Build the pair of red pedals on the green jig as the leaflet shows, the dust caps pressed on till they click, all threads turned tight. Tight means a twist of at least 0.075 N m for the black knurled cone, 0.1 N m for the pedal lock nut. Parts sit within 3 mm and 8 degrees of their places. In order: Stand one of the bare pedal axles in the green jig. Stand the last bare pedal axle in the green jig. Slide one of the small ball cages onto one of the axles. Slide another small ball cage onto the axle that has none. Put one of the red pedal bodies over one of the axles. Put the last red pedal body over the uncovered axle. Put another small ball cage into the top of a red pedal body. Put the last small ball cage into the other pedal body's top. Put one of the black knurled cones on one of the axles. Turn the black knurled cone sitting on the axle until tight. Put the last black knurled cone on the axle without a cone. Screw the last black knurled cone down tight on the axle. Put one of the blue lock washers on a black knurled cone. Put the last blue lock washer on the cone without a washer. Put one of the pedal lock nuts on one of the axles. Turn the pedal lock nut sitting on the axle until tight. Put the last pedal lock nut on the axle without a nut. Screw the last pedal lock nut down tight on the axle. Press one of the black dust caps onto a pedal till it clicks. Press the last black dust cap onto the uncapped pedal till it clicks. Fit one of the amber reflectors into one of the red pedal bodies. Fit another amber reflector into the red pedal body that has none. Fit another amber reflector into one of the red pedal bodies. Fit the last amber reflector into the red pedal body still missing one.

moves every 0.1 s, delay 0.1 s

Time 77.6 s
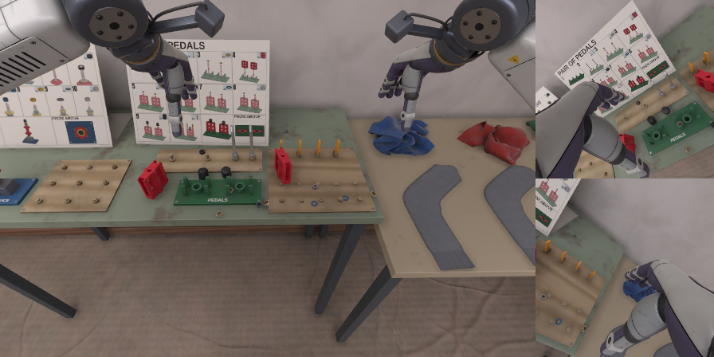C547 R561569359500600500499500600096t515488623i521606624m504606625r487607622l472604602e617562289 L461564350500600500501500400096t515512623i521394624m504394625r487393622l472396602e387541295 E499547

hold
B500496500
B500484500
B500469500
B500456500
B500446500
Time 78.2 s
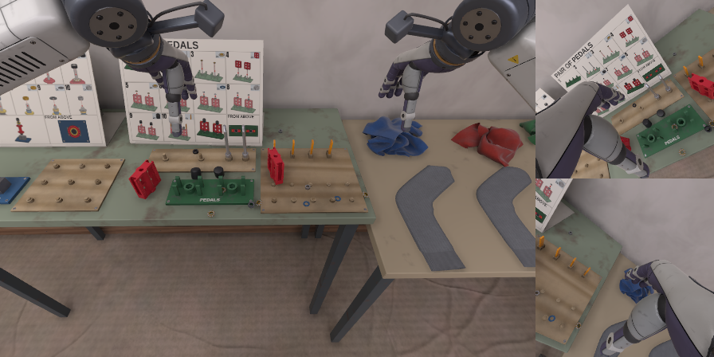C547 R561569359500600500499500600096t515488623i521606624m504606625r487607622l472604602e615562289 L461564350501600500501500400096t515512623i521394624m504394625r487393622l472396602e385541295 E499547

B500441500
B500442500
B500448499
B500457500
B500471500
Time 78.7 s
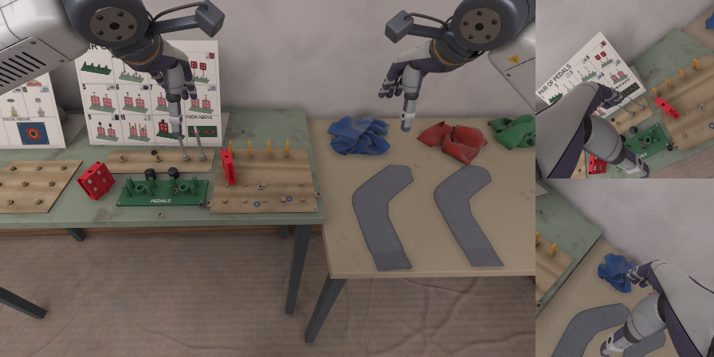C547 R561569359500600500499500600096t515488623i521606624m504606625r487607622l472604602e616562289 L461564350500600500501500400096t515512623i521394624m504394625r487393622l472396602e386541295 E499547

B500485500
B500497494
B500502482
B500502465
B500500450
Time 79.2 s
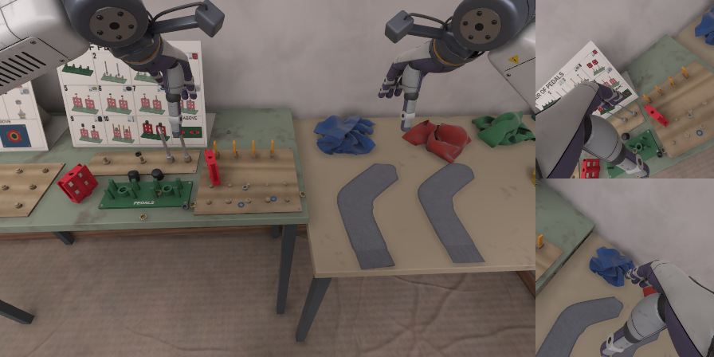C547 R561569359501600500499500600096t515488623i521606624m504606625r487607622l472604602e619562289 L461564350501600500501500400096t515512623i521394624m504394625r487393622l472396602e389541295 E499547

B500499439
B500499433
B500499430
B500500433
B500500439
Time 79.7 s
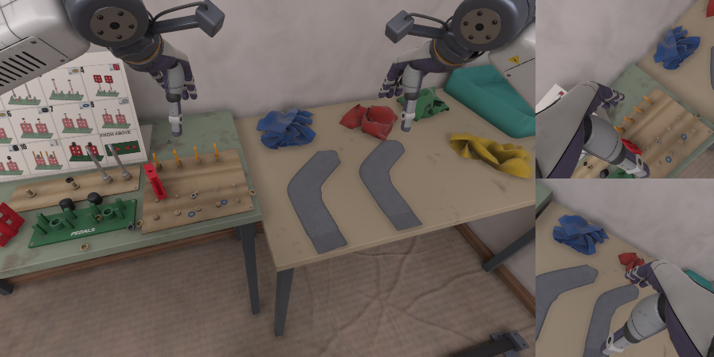C547 R561569359500600500499500600096t515488623i521606624m504606625r487607622l472604602e617562289 L461564350500600500501500400096t515512623i521394624m504394625r487393622l472396602e387541296 E499547

B500500449
B500500462
B500500479
hold
hold
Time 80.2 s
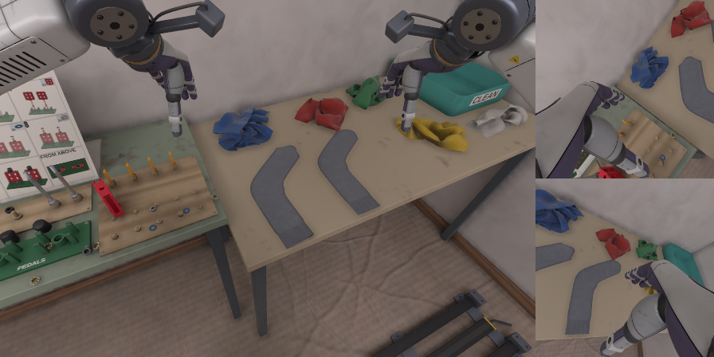C547 R561569359500600500499500600096t515488623i521606624m504606625r487607622l472604602e617562289 L461564350500600500501500400096t515512623i521394624m504394625r487393622l472396602e387541296 E499547

hold
hold
hold
hold
hold
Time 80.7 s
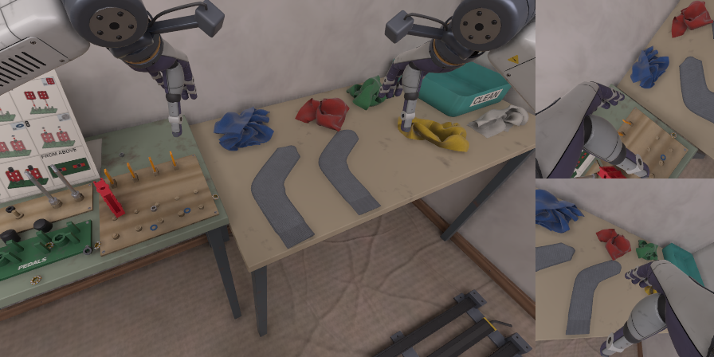C547 R561569359500600500499500600096t515488623i521606624m504606625r487607622l472604602e617562289 L461564350500600500501500400096t515512623i521394624m504394625r487393622l472396602e387541295 E499547

hold
E506500
E528499
E560499
E594498
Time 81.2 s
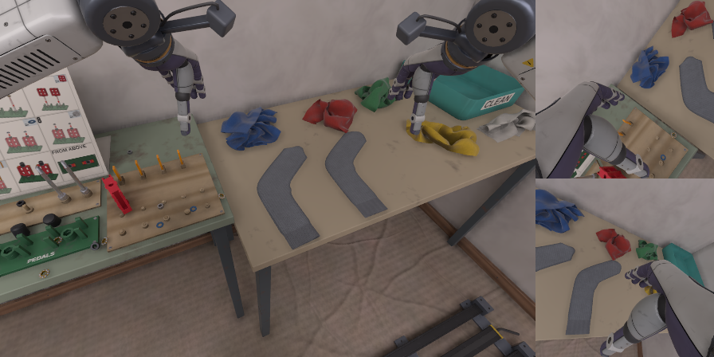C547 R580569349500600500513500599096t515488623i521606624m504606625r487607622l472604602e625562271 L479564354500600500487500401096t515512623i521394624m504394625r487393622l472396602e398541311 E507547

E619498
E629497
E623497
E600498
E565499
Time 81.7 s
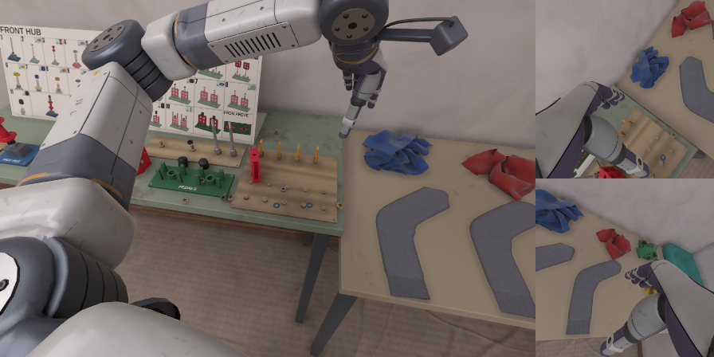C546 R633569284500600500565500576096t515488623i521606624m504606625r487607622l472604602e629563194 L552565344500600500435500424096t515512623i521394624m504394625r487393622l472396602e461541352 E541546

hold
hold
hold
hold
hold
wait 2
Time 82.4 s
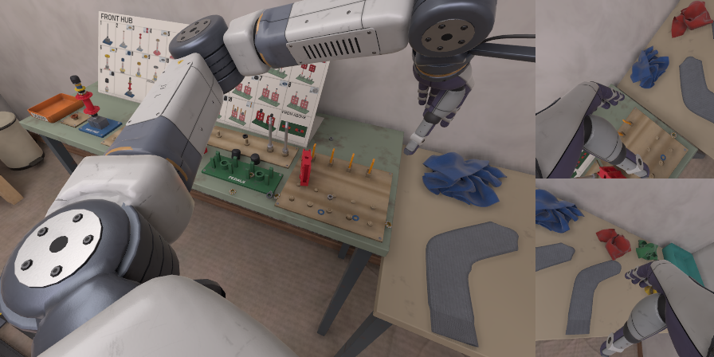C546 R639569268500600500574500567096t515488623i521606624m504606625r487607622l472604602e624563179 L566565336500600500426500433096t515512623i521394624m504394625r487393622l472396602e476541355 E547546

Li499500500m500504500
Li498500500m500524497r500516501l500505502
Li496500500m501551480r500543492l502529507
Li495500500m502555456r502562465l506558491
Lm502535456r503548448l507559463
Lm501512473l505533455
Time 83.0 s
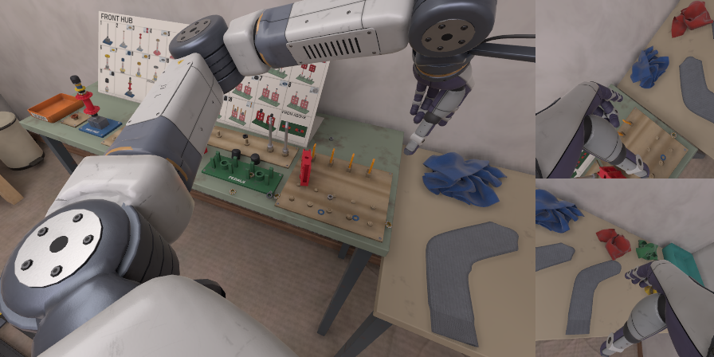C546 R639569268500600500574500567096t515488623i521606624m504606625r487607622l472604602e624563179 L566565336500600500426500433072t515512623i516395624m506454586r489456590l478454594e476541355 E547546

Lm500503492l501507466
Lm500501495l500500489
R500500499 L499500501t500497501i500503501r500500495l500500495
R501500487 L488500507500502498500t500488501i500510501
R501500471 L474501516500504495500t500489501i500508501
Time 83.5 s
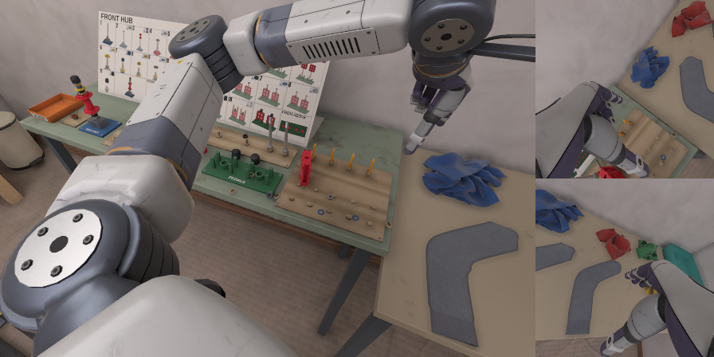C546 R639570266500600500574500568096t515488623i521606624m504606625r487607622l472604602e623563177 L564565337501600500425500433065t515508624i515401626m506456575r490460567l478461560e473542355 E547546

R501499457 L462503523500506492500t500494500
R500498451 L455507527499507490500t500499500
R502499448 L454515528499507490500t500491501i500509501m500500499r500500499l501500499
R503500447 L456522528499507491500t500498500i500501500m501500500r500499500l501500500
R503500447 L459528526499507492500t500489501i500509501m500500499r500500499l500500499
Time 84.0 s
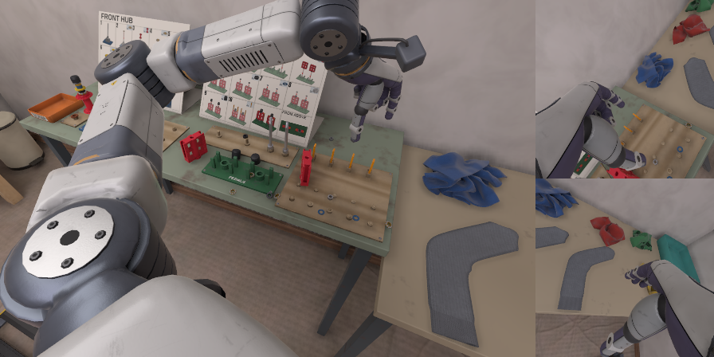C546 R640569241500600500574500567096t515488623i521606624m504606625r487607622l472604602e616560151 L543571351517599498419513443048t515497625i515410626m506456574r490460566l479461559e437552352 E547546

R503500447 L461532525499507492500t500503499i500497499m500500501r500500501l500500501
R502500447 L461534525498507492500
R502500448 L462534525498507492500
R502500454 L462534525498507492500
R502500463 L463535524498507492500
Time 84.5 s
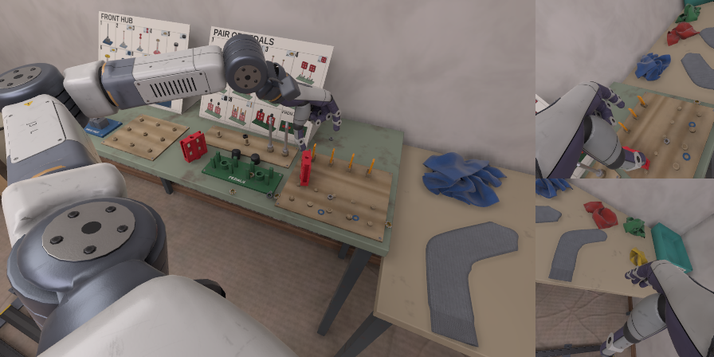C546 R641569214500600500574500567096t515488623i521606624m504606625r487607622l472604602e595547124 L523588364530595492415523453053t515499624i515407625m506456575r490460567l479461560e408551336 E547546

R502500478 L464534525499506493500
L464534526499506493500e485501486
Re502503501 L464534526498507493500e491508491
L464534525498508492500e496509497
L468529521499507493500e500506501
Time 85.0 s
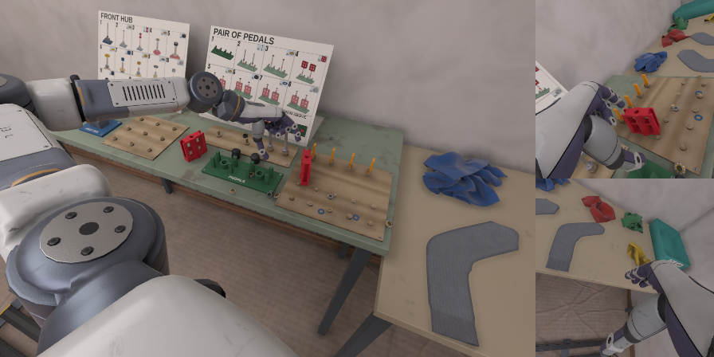C546 R642569208500600500574500567096t515488623i521606624m504606625r487607622l472604602e589544120 L504606377541590484414533462053t515500624i515407625m506456575r490460567l479461560e401551328 E547546

Re499498499 L474524516499506494500
L485514510
L495506504500502499500
L500501500
hold
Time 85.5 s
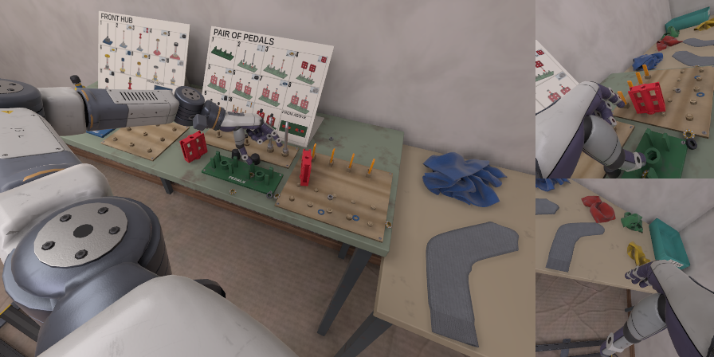C546 R642569208500600500574500567096t515488623i521606624m504606625r487607622l472604602e589543120 L496613382545587481413538467053t515500624i515407625m506456575r490460567l479461560e402553330 E547546

L500500500
L501507501
L504516504
L504520503
L502518502
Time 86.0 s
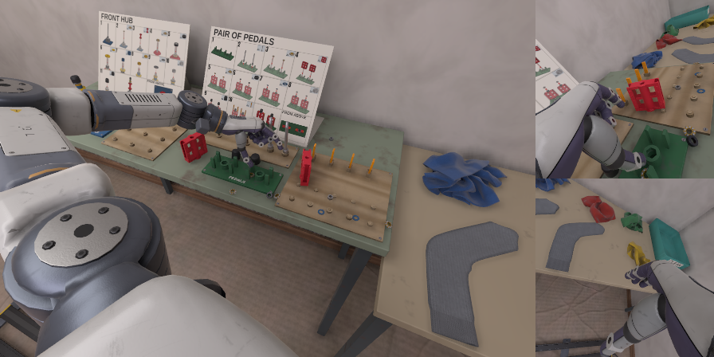C546 R642569208500600500574500567096t515488623i521606624m504606625r487607622l472604602e589543119 L497619383545587480413537467053t515500624i515407625m506456575r490460567l479461560e405553332 E547546

L501515501
L500511500
L498508500
L495505502
L492502503
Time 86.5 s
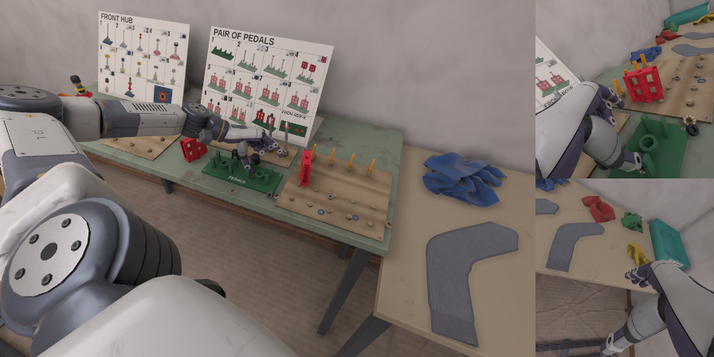C546 R642569208500600500574500567096t515488623i521606624m504606625r487607622l472604602e589543120 L497623384545587481413538467053t515500624i515407625m506456575r490460567l479461560e405557333 E547546

L490501502
L490500501
L491500498e493507491
L493500494e491507490
L493500492
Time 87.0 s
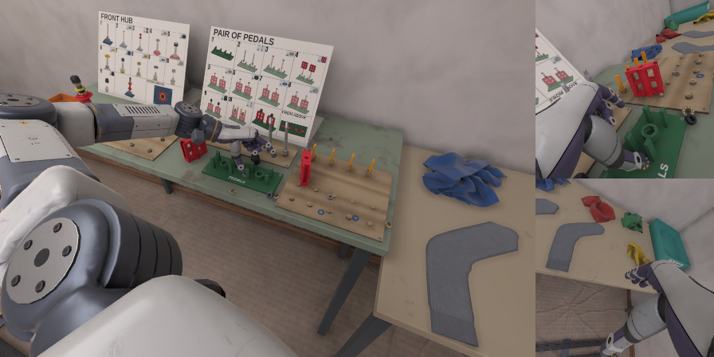C546 R642569208500600500574500567096t515488623i521606624m504606625r487607622l472604602e589543120 L492624383545587481413538467052t516499624i515407625m506456575r490460567l479461560e402559329 E547546

L492501492
L493500492
L493500493t499501500
L494499495t499502501
L496497496
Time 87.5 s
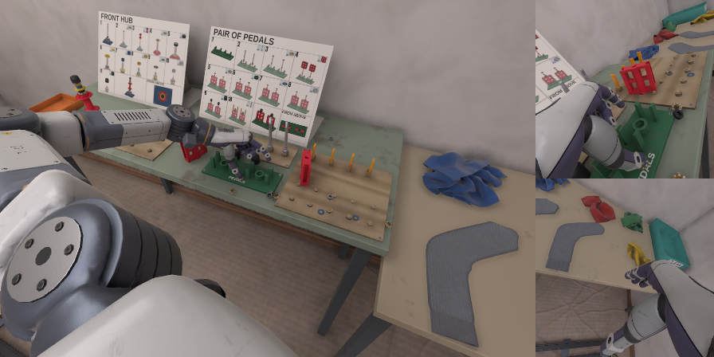C546 R642569208500600500574500567096t515488623i521606624m504606625r487607622l472604602e590543120 L488623379545587481413537467053t515499624i515407625m506456575r490460567l479461560e399561325 E547546

L498490498
L500483499
L500477499t501499499
L500476500
L500485500
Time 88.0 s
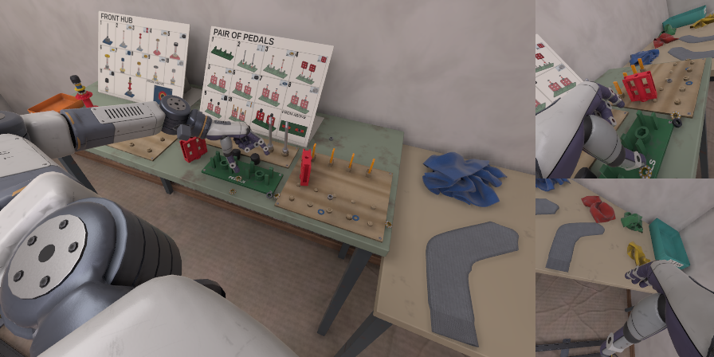C546 R642569208500600500574500567096t515488623i521606624m504606625r487607622l472604602e590543120 L488613379545587481413537467053t515500624i515407625m506456575r490460567l479461560e396560322 E547546

hold
hold
L501499502500499501500t500497500i500502500
L504491508501494503500t500493497i499509491
L508482515503490506500t501488489i500512485
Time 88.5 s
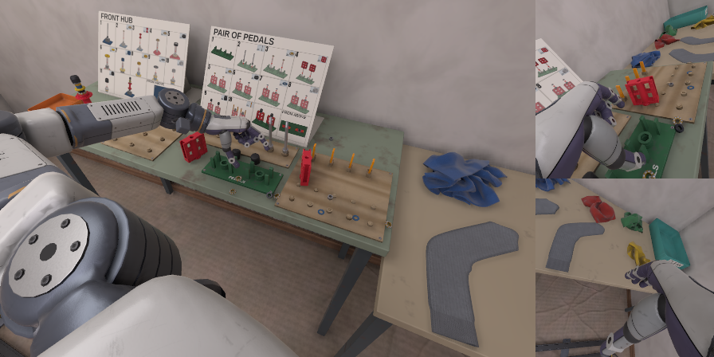C546 R642569208500600500574500567096t515488623i521606624m504606625r487607622l472604602e590543119 L489612380544588482414536464048t515497624i515411624m506456575r490460567l479461560e396560322 E547546

L510478519504487509500t501488483i501511483
L512478521504486510500t500491486i501509490
L513479523503485510500t500490492i501510496
L512483523503485510500t500490497i501511499
L512487523503485510500t501495499i501505500
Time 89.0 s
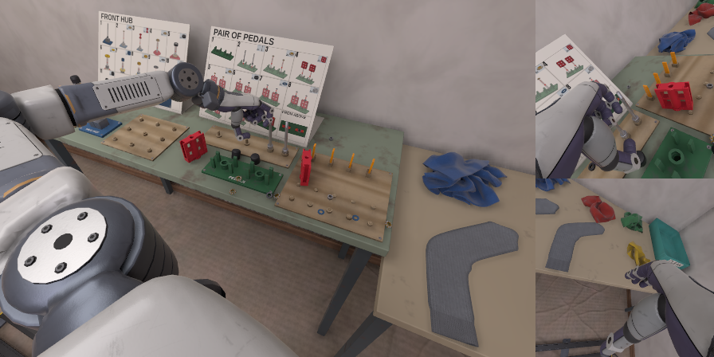C546 R642569208500600500574500567096t515488623i521606624m504606625r487607622l472604602e590543120 L495601393528596499421523443019t516477606i517431607m506456575r490460567l479461560e399554326 E547546

L512490523502485511500i500504500
L512492523502486511500
L512494524502486511500t500499500
L511497523501486510500t500496500
L510499520500488509500t500499500i500501500
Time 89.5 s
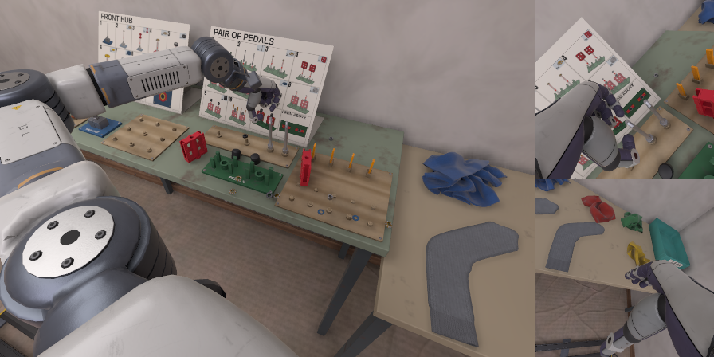C546 R642569208500600500574500567096t515488623i521606624m504606625r487607622l472604602e589543120 L500598406509599506435510425015t517475606i517433608m506456575r490460567l479461560e410552337 E547546

L506500512501493506500t500495499i501506498m500500498r500500498l500500498
L502500504t500498500i500500501m500500499r500500499l500500499
Lt501494498i501505498m500500498r500500499l500500499
Lt500500501i499497501m500500501r500500501l500500501
hold
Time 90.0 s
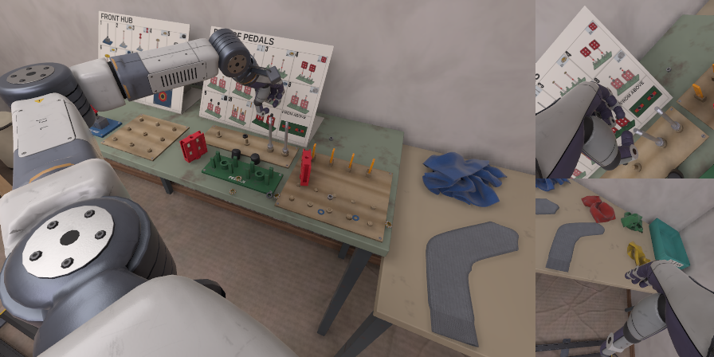C546 R642569208500600500574500567096t515488623i521606624m504606625r487607622l472604602e590543120 L501597408505600507437509423009t518470605i518437607m506457573r490460565l479461559e414552340 E547546

Lt500502501
L500505500
L500514500
L500521501
L501521501499500499500
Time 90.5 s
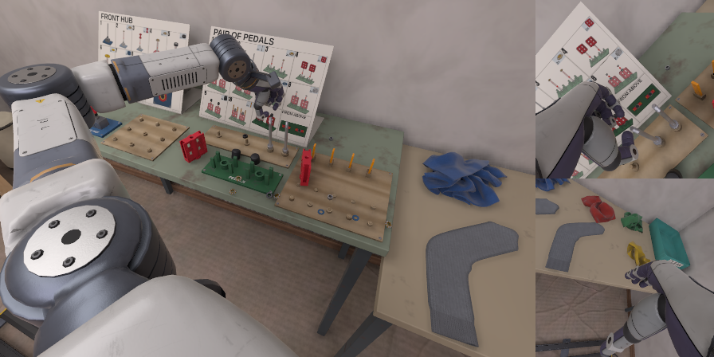C546 R642569208500600500574500567096t515488623i521606624m504606625r487607622l472604602e590543120 L501603408505600507437509423012t517472606i517434608m506457574r490460566l479461560e414553340 E547546

L501517500
L500512500500500500500
L500507500
L500503500
hold
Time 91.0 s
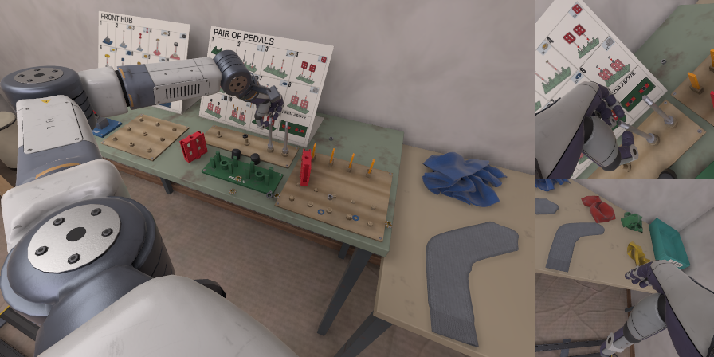C546 R642569208500600500574500567096t515488623i521606624m504606625r487607622l472604602e590543120 L501608408505600507437508423012t517472606i517434608m506457574r490460566l479461560e414553341 E547546

hold
Lt500495500i501505500
hold
Li501505500
Li500505500
Lt500499500i500505500
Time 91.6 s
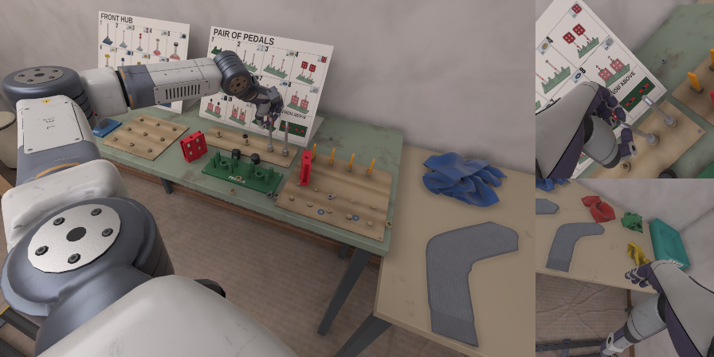C546 R642569208500600500574500567096t515488623i521606624m504606625r487607622l472604602e589543120 L501608408505600507437508423005t517467606i518439608m506457574r490460566l479461560e414553341 E547546

Lt500503500i500505500
Lt500504500i501505500
Li501505500
Li501505499
Lt500497499i500502498m500500499r500500499l500500499
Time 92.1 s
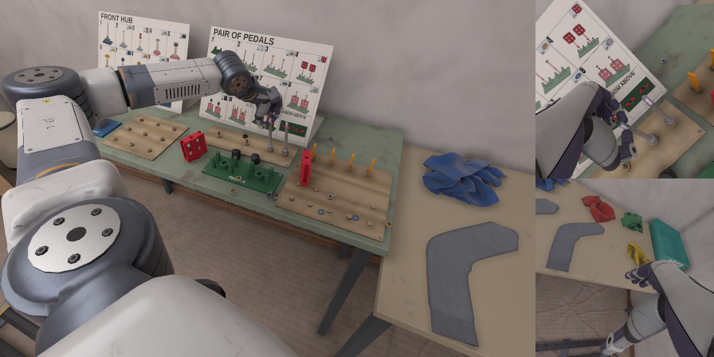C546 R642569208500600500574500567096t515488623i521606624m504606625r487607622l472604602e589543120 L501608408505600507437509423004t517471606i519447608m506457574r490460566l479461560e414553341 E547546

Lt500495500i500502500m499500500r499500500l501500500
Lm500500501
Lt500499500i500500501m500500501
Lt500499499i500502498m500500499r500499499l500500499
Li500503497m500500497r501500497l500500497
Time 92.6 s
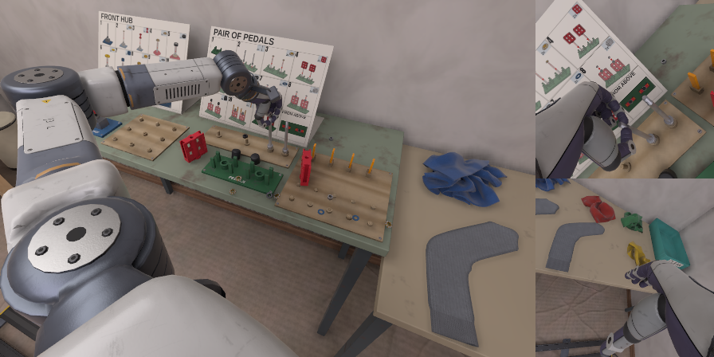C546 R642569208500600500574500567096t515488623i521606624m504606625r487607622l472604602e589543120 L501608408505600507437509423000t517467606i519447608m506457574r490460566l479461560e414553341 E547546

Lt501497499i501504498
Lm500500497r500500497l501500497
Lt500497499m500500497r500500497l501499498
Lm500500497l500499498
L500497500m500500497r500499498l500499498
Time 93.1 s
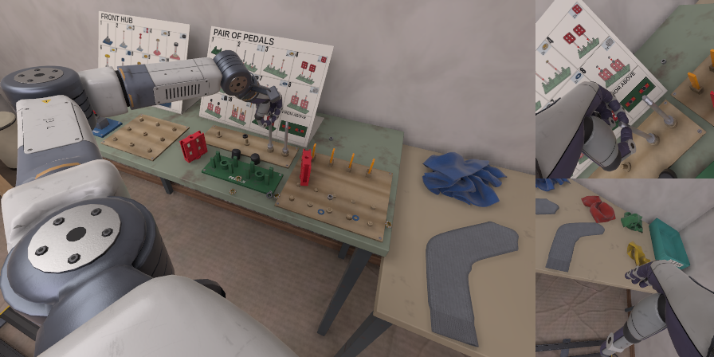C546 R642569208500600500574500567096t515488623i521606624m504606625r487607622l472604602e589543120 L501608408505600507437509423000t518466607i520447608m506457569r490460561l479460555e414553341 E547546

L500491500
L499483496
L497477488m500499498r499499498
L494474476
L491477463499500500500
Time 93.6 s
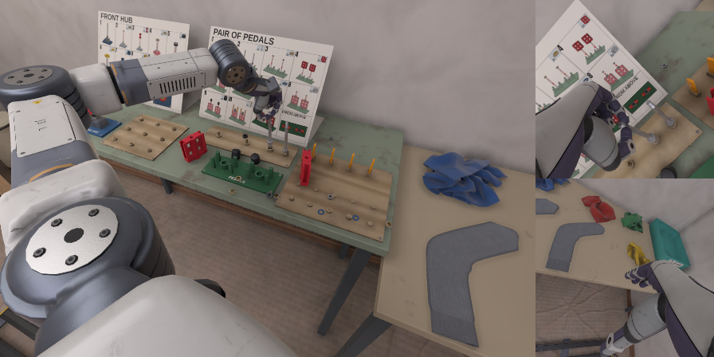C546 R642569208500600500574500567096t515488623i521606624m504606625r487607622l472604602e589543119 L500599403505600507437509423000t517466607i520448608m506456566r490459559l479460554e411552338 E547546

L488484454
Re500500499 L487495450498500501500e476503477
L489505454
L492512464
L495513478
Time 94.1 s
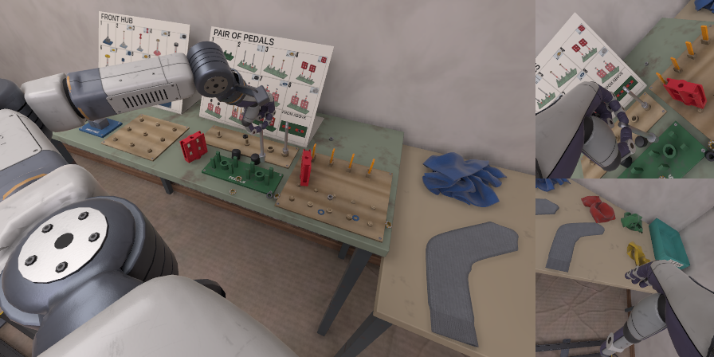C546 R642569208500600500574500567096t515488623i521606624m504606625r487607622l472604602e590543120 L494599379505600505437507422000t517466607i520448608m506456566r490459559l479460554e400553327 E547546

L498507491
hold
L500500500
L500500500
L500502500500500501500
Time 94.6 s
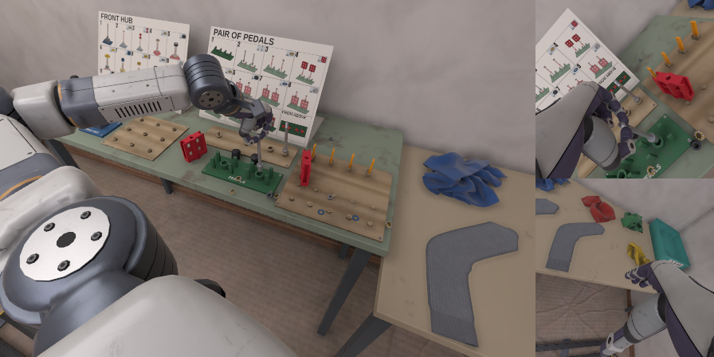C546 R642569208500600500574500567096t515488623i521606624m504606625r487607622l472604602e590543120 L494600377505600505437507422000t517466607i520448608m506456566r490459559l479460554e398553325 E547546

L500506501500499502500
L500509501
L500509500
L500508500
L500508499
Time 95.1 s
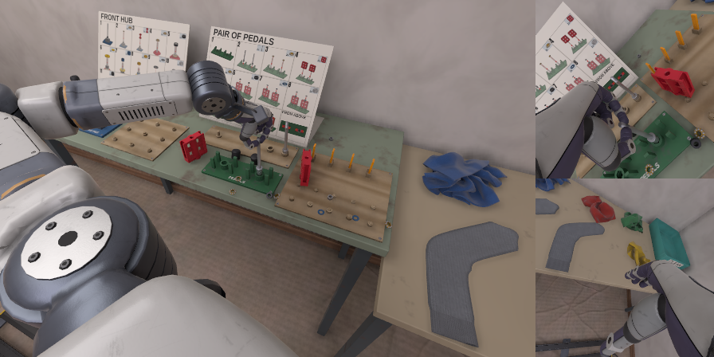C546 R642569208500600500574500567096t515488623i521606624m504606625r487607622l472604602e590543120 L493604378503600505438505422000t517466607i520448608m506456566r490459559l479460554e399553326 E547546

L500508500
L500508500
L500506500
hold
hold
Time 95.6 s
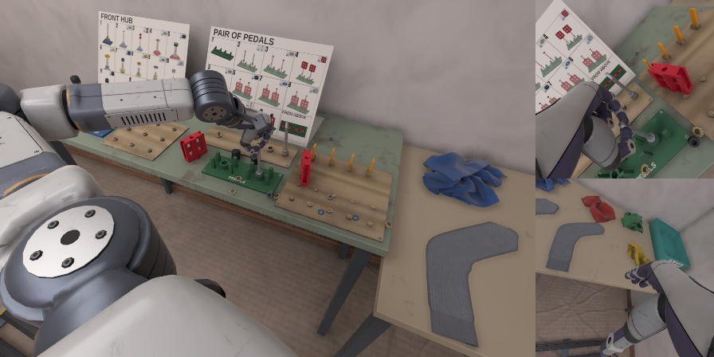C546 R642569208500600500574500567096t515488623i521606624m504606625r487607622l472604602e590543120 L493607377503600505438505422000t517466607i520448608m506456566r490459559l479460554e399553326 E547546

hold
L500502500
L500503500t500499499i500503498
L500503500i500501499
Lt500501500i500499500
Lt500504500i500497500
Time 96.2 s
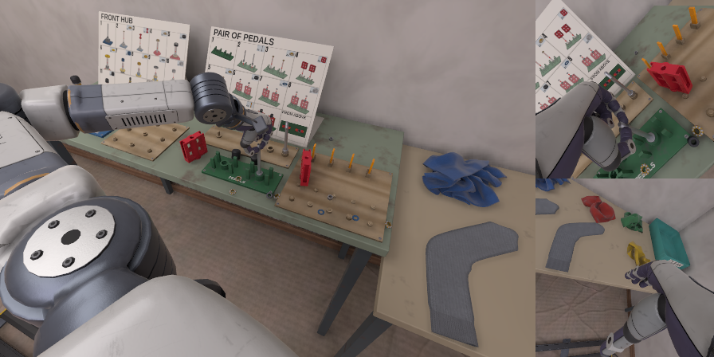C546 R642569208500600500574500567096t515488623i521606624m504606625r487607622l472604602e590543120 L493608378503600505438506422000t517466607i519447608m506456566r490459559l479460554e399553327 E547546

Lt500506500i500495500
Lt500509501i499487500m500501504r500500502l500500502
Lt500503500i499490500m500501505r500500503l500502503
L500499500t500499500m500500506r500500504l501502503
Li499499500m500500504r500499503l501501503
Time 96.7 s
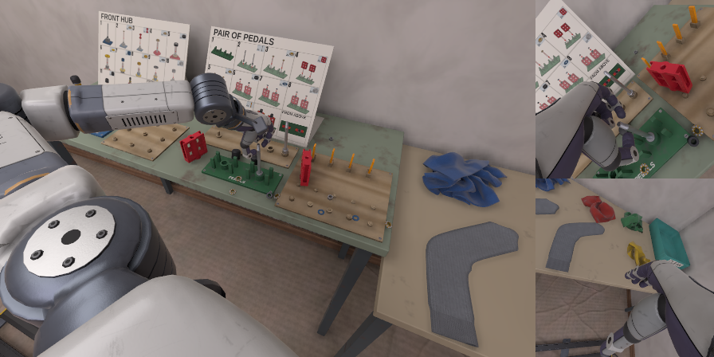C546 R642569208500600500574500567096t515488623i521606624m504606625r487607622l472604602e590543120 L493608378503600505438505422012t517473607i518435608m506456571r490459562l478461556e399553327 E547546

Lm500500503r500500502
Lr500500502
Lm500500501l500500501
Ll500500501
L500498500r500501501
L501487502
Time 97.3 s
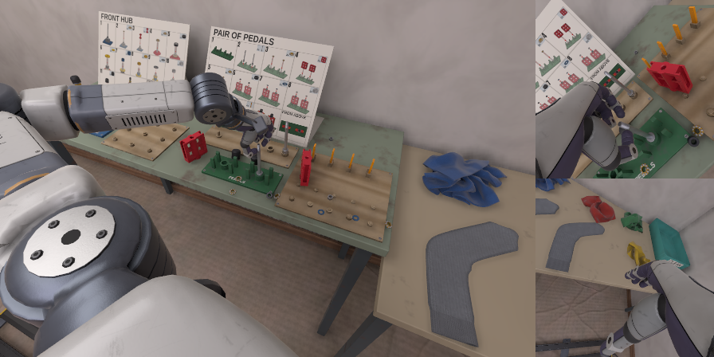C546 R642569208500600500574500567096t515488623i521606624m504606625r487607622l472604602e590543120 L493608378503600505438505422010t517471607i518435608m506457574r490459565l479461559e399553326 E547546

L504477506t500502500i500499500r500501501
L512476516
L520482526500500499500
L520491526
L517497523
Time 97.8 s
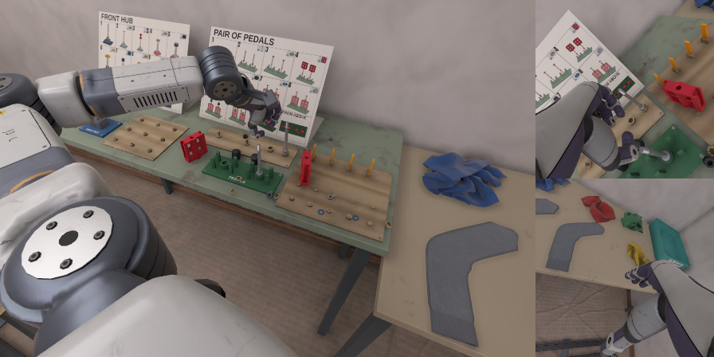C546 R642569208500600500574500567096t515488623i521606624m504606625r487607622l472604602e589543119 L500598387504600505438506422013t517473607i518434608m506456574r490460566l479461559e406552334 E547546

L519499526501500499500
L524499532502501499500
L525500532
L521501527501500499500
L512501515
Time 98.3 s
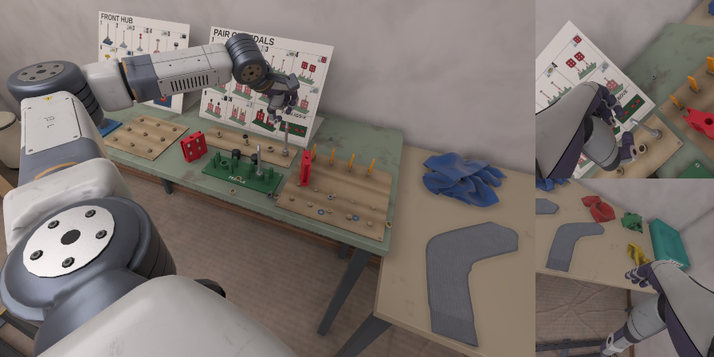C546 R641569208500600500574500567096t515488623i521606624m504606625r487607622l472604602e589543119 L511598401505600506437508423013t517473607i518434608m506456574r490460566l479461559e419552343 E547546

hold
hold
hold
L500509500
L500519500
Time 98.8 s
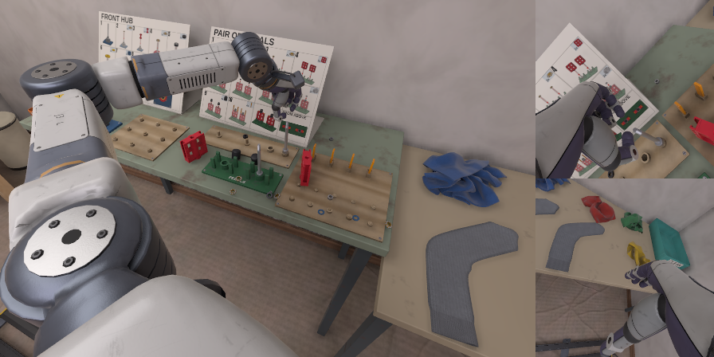C546 R642569208500600500574500567096t515488623i521606624m504606625r487607622l472604602e589543120 L513600403506600506437508422013t517473607i518434608m506456574r490460566l479461559e420553344 E547546

L499521500
L499518500
L500514500
L500510500
L500505500
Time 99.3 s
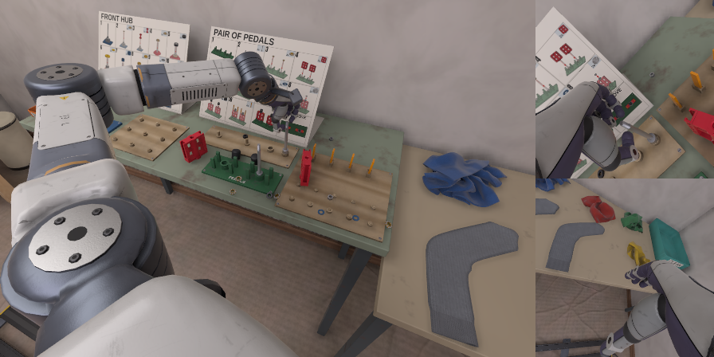C546 R642569208500600500574500567096t515488623i521606624m504606625r487607622l472604602e590543120 L512608403505600506437508422013t517473607i518434608m506456574r490460566l479461559e420554344 E547546

hold
hold
Lt500495500i500505500
hold
Li500505500
Lt500498500i501506500
